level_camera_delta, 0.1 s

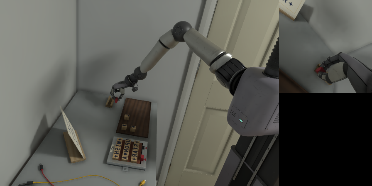R -40 621 1043, -6 100 3, -98 -6 17, 9, tips 12 27 104, 20 48 105, 6 49 105, -8 35 47. Base. Camera 1495, 7 48 88, 99 -14 0

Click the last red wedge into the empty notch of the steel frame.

R531496445501499499491t502509498i499495499m500495498r500500500 B500500500
